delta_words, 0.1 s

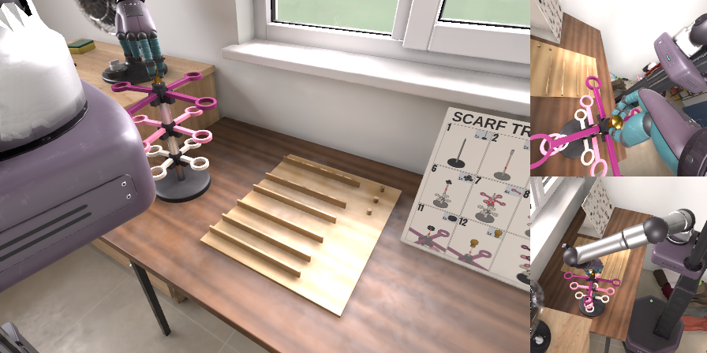R -250 239 704, 0 100 0, 36 0 -93, 22, tips 14 27 125, 24 64 125, 6 64 125, -10 43 56, -22 41 51. Base. Camera 563, -2 61 79, 100 3 0

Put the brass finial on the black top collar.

R down 1 tipaway 0 open 5t500497500i500504500m500504500r500500500l500500500 B500500500
